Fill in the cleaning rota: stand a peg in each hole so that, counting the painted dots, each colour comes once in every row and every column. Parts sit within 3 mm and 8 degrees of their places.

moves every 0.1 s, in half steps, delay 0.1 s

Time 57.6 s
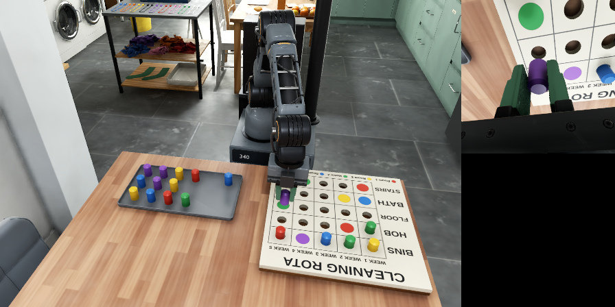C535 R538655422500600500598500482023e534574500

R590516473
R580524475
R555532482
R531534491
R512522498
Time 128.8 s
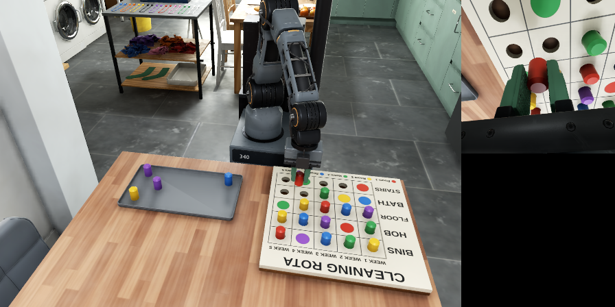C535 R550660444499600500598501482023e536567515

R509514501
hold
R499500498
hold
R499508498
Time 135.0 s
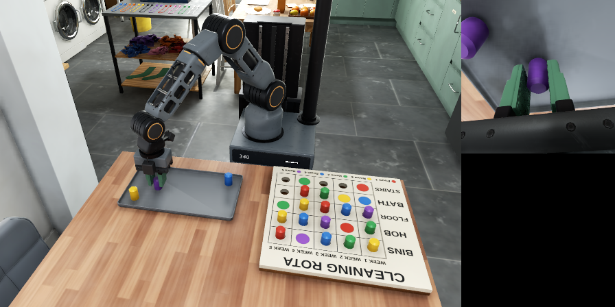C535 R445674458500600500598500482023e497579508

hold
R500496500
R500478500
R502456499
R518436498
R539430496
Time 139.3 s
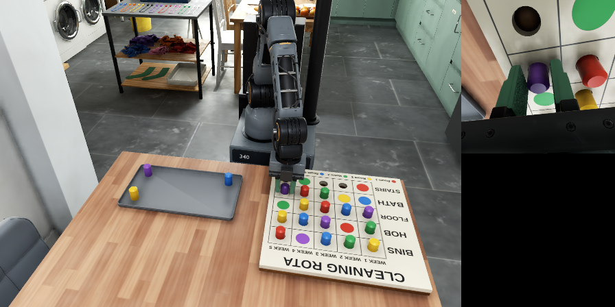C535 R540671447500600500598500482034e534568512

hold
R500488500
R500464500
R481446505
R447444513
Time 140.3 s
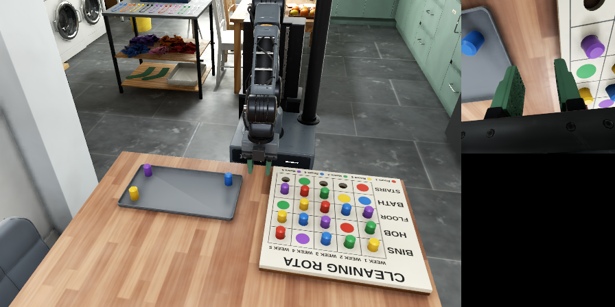C535 R515657453501600500598499482038e527564525

R393502527
R393502527
R393502527
R395502526
R395500526
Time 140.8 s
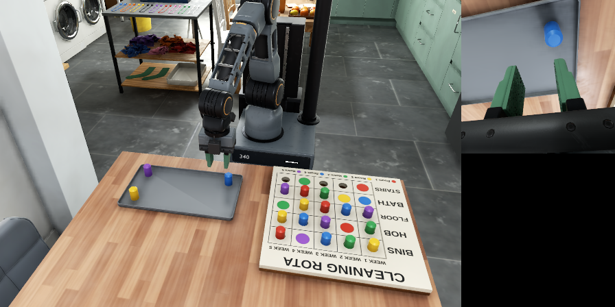C535 R489657460501600500598499482038e522565524

R393502527
R393502527
R393504527
R393508527
R395512526
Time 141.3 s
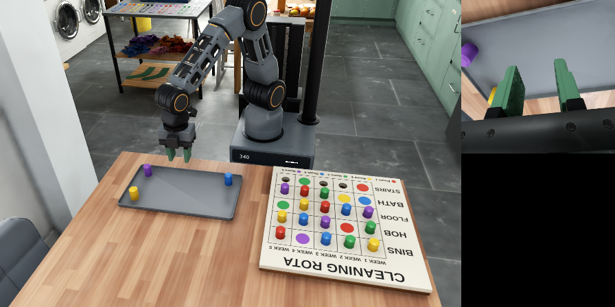C535 R460657468501600500598499482038e511567521

R399518527
R415526523
R442534515
R469528507
R488514502
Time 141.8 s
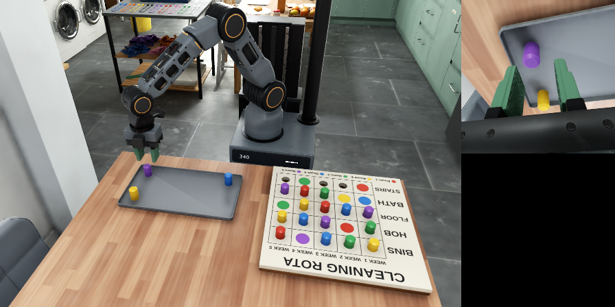C535 R436663474501600500598499482038e497574517

hold
R499500498500498500500
hold
hold
R503518501
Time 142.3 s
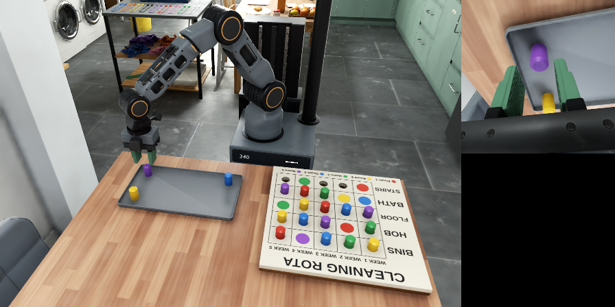C535 R434665474500600500598500483038e496575516

R503538501
R500542500
R500534500
R502520499
hold
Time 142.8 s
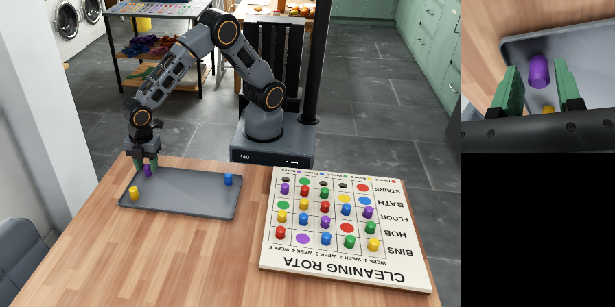C535 R434673474500600500598500482038e493577515

R500500500
hold
R500500500500500500462
R500500500
hold
hold
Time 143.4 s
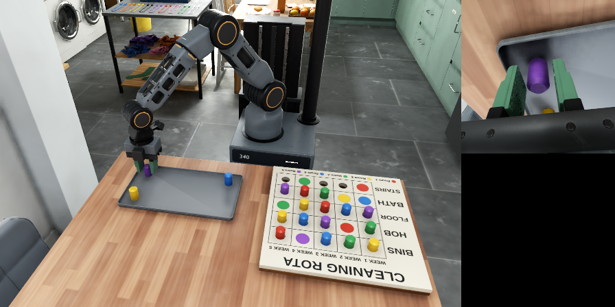C535 R434674474500600500598500482030e493578514

hold
hold
R500496500
R500476500
R504452499
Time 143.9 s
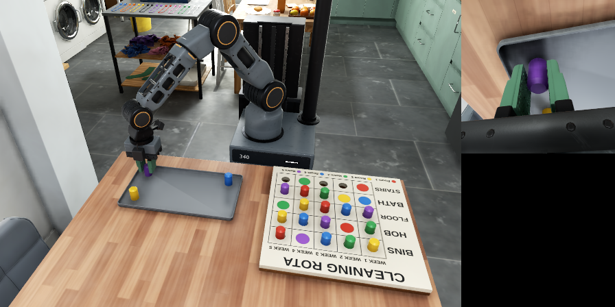C535 R434673474500600500598500482023e493577514

R522434496
R547428493
R575444489
R595468486
R603486485
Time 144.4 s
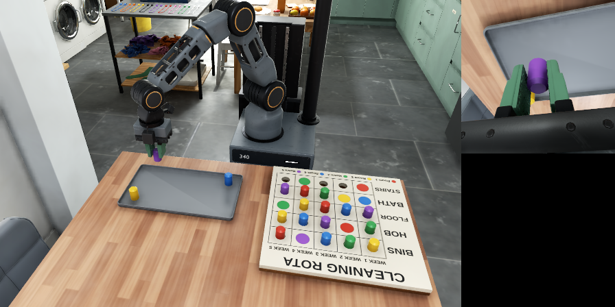C535 R447657472500600500598500482023e504570520

R606494486
R608498486
R608500486
R605502485
R605502485
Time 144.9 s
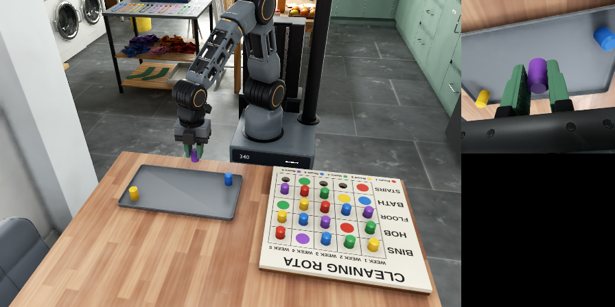C535 R479656468500600500598500482023e522564528

R608500486
R608500486
R607500484
R607502484
R607502484
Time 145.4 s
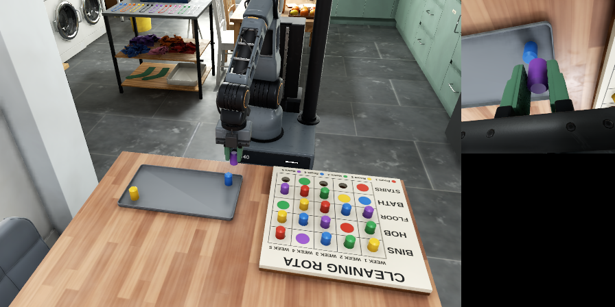C535 R509656463500600500598500482023e529563533

R605500485499502498500
R605500485
R607500484
R607502484
R607502484
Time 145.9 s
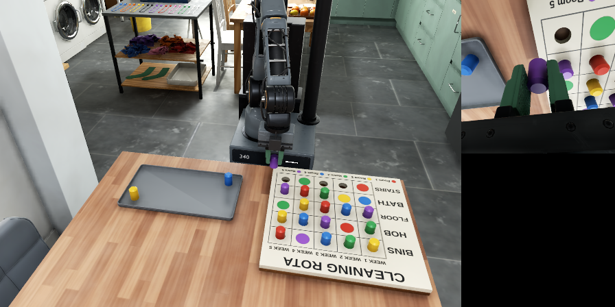C535 R538656459500600500598500482023e532563532

R607500484
R607502484
R607504484
R607506484
R605514485
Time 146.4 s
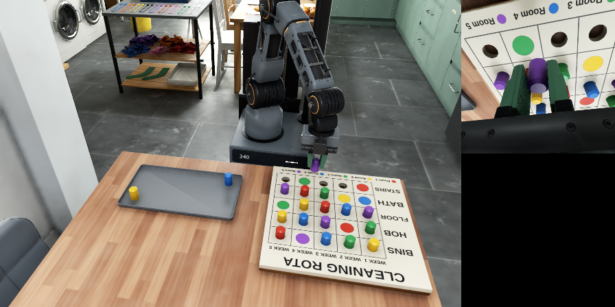C535 R564656455500600500598500482023e537564525

R597524486
R569534490
R538538494
R516524496
R506508498500500500500
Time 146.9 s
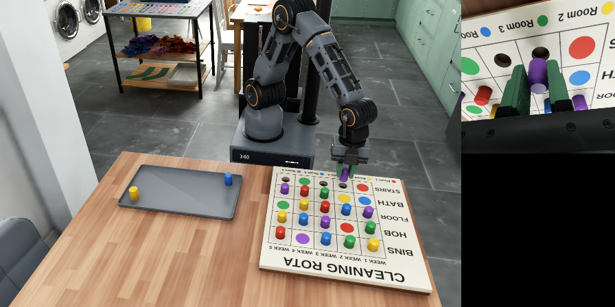C535 R583663453500600500598500482023e546568515

hold
hold
R500514500
R501526502
R501526502
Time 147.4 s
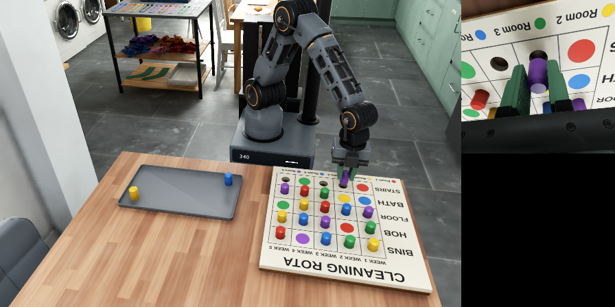C535 R584666452500600500598500482023e547569514

R498522501
R498520501
R500518500
R500510500
hold
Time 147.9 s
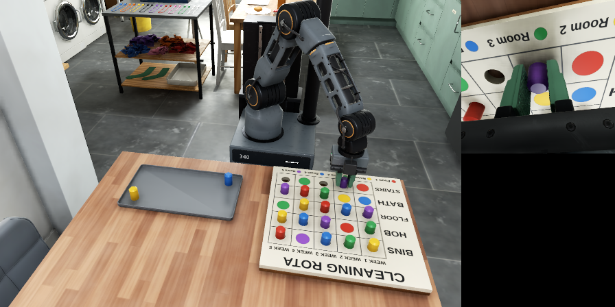C535 R584671453500600500598500482023e549571511

hold
R500502500500500500515
hold
hold
hold
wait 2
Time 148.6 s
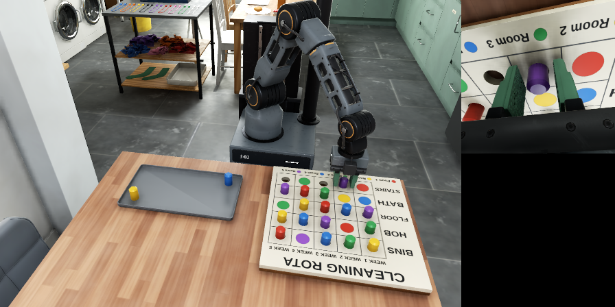C535 R584672453500600500598500482038e549571511

R500486500
R500464500
R480448499
R448444498
R419454496
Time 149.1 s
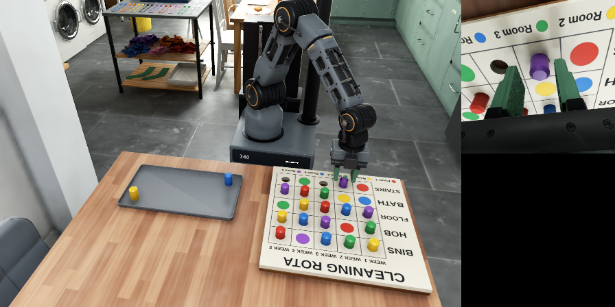C535 R582665453500600500598500482038e547569514

R404472495
R396488496
R392498495
R392500495
R394500495
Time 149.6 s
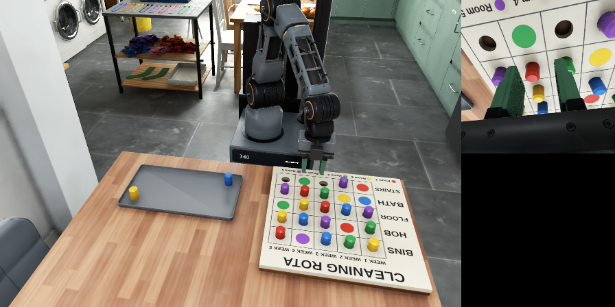C535 R556658452501600500598499482038e536565522

R394500496
R392502495
R392502495
R392502495
R392502495
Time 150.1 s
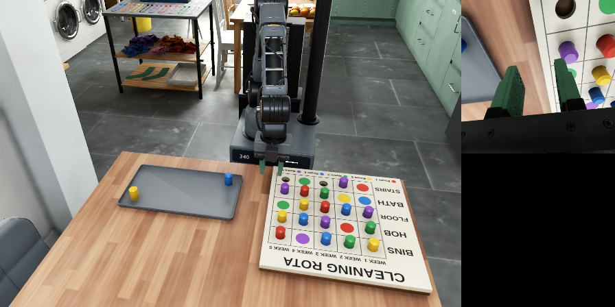C535 R526658451501600500598499482038e530564523

R392502495
R392500495
R394500495
R394502495
R391502493
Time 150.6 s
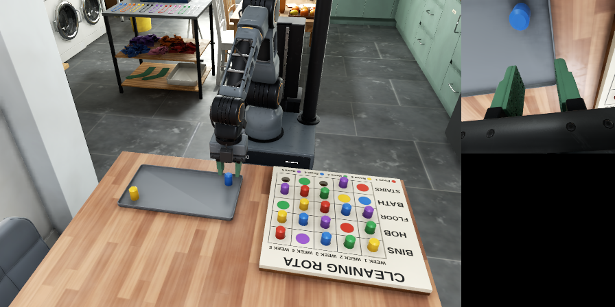C535 R497657450501600500598499482038e523566519

R391502493
R392502495
R392502495
R392502495
R391506493
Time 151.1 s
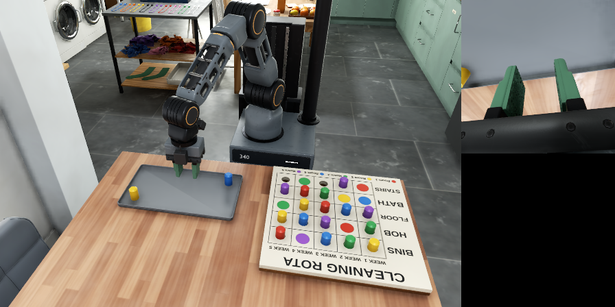C535 R467657449501600500598499482038e511571511

R391508493
R394512495
R396518496
R413526496
R441532496
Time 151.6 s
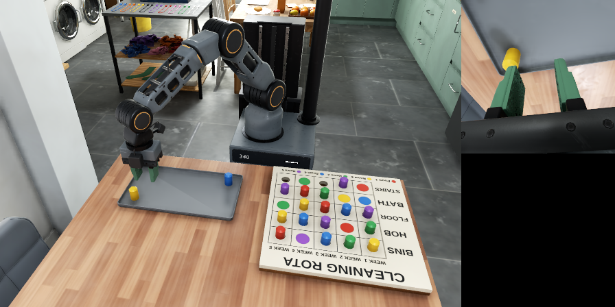C535 R438660448501600500598499482038e494582504

R467526497
R489514498
hold
hold
R500500500
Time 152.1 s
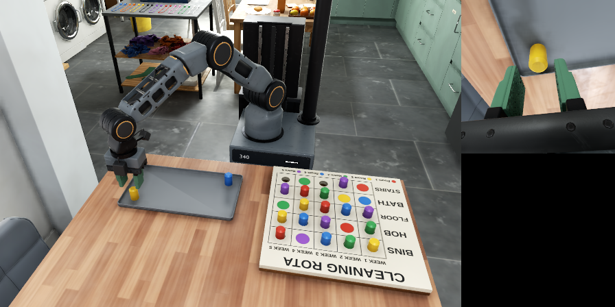C535 R430665447500600500598500482038e489588501

R500510500
R501526502
R501536502
R499536503
R501528502
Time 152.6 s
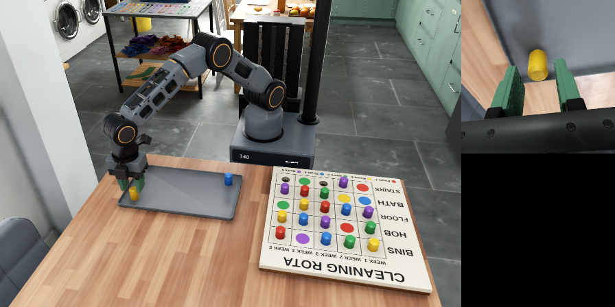C535 R430670447500600500598500482038e488589501

R500514500
hold
hold
R500498500500498500462
hold
R500500500500500500500
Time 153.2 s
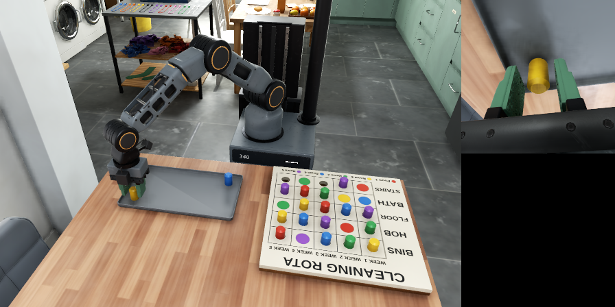C535 R430673448500600500598500482038e487590500

R500500500
hold
hold
hold
hold
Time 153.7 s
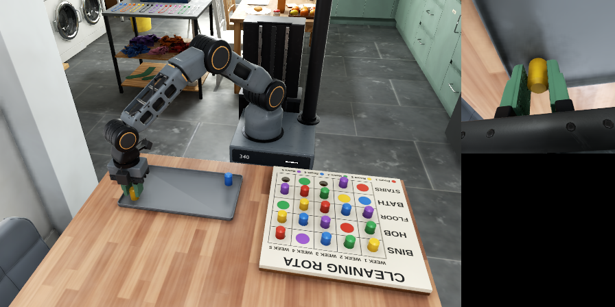C535 R430673448500600500598500482023e487590500

R500496500
R500476500
R504452500
R526434501
R552430502
R579446505
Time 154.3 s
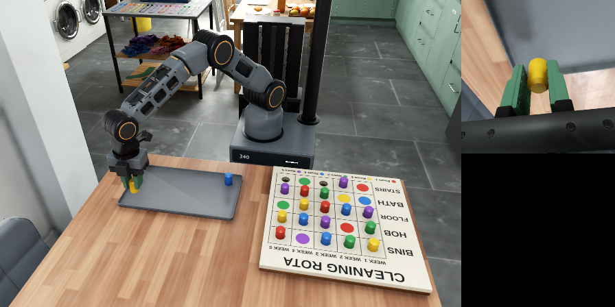C535 R432664448500600500598500482023e490586502

R596468507
R606486505
R609494507
R609498507
R607500507
